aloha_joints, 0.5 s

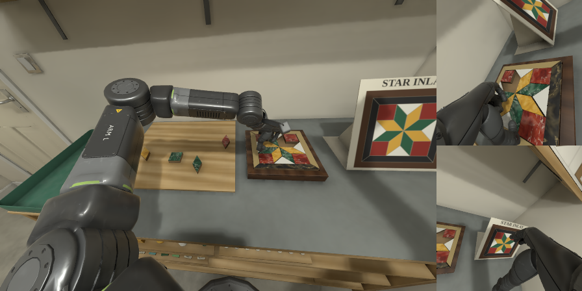R joints 133 18 -83 57 -95 95 -141, 599 -116 1228, 0 0 -100, 100 0 0, 96, tips 15 -12 123, 21 106 124, 4 106 125, -13 107 122, -28 104 102. L joints 117 45 -111 104 72 -54 52, 569 167 902, 0 -1 -100, -97 25 0, 27, tips 16 -17 107, 16 -76 108, 7 -43 73, -10 -40 64, -22 -40 57. Torso joints 199. Base. Head 36 35. Camera 136 53 1291, 58 48 -66, 58 -81 -8
[2.042, 0.791, -1.930, 1.814, 1.265, -0.941, 0.913, 0.28, 0.016, -0.017, 0.107, 0.016, -0.076, 0.108, 0.007, -0.043, 0.073, -0.010, -0.040, 0.064, -0.022, -0.040, 0.057, 2.325, 0.311, -1.443, 0.990, -1.659, 1.655, -2.469, 1.00, 0.015, -0.012, 0.123, 0.021, 0.106, 0.124, 0.004, 0.106, 0.125, -0.013, 0.107, 0.122, -0.028, 0.104, 0.102, 0.199, 0.000, 0.000, 0.000, 0.627, 0.610]

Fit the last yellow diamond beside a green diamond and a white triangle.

[2.127, 1.201, -1.951, 2.022, 1.317, -0.982, 0.682, 0.28, 0.016, -0.018, 0.107, 0.016, -0.076, 0.108, 0.007, -0.044, 0.074, -0.010, -0.040, 0.066, -0.022, -0.040, 0.059, 2.323, 0.310, -1.444, 0.989, -1.660, 1.654, -2.470, 1.00, 0.015, -0.012, 0.123, 0.021, 0.106, 0.124, 0.004, 0.106, 0.125, -0.013, 0.107, 0.122, -0.028, 0.104, 0.102, 0.200, 0.000, 0.000, 0.000, 0.627, 0.610]
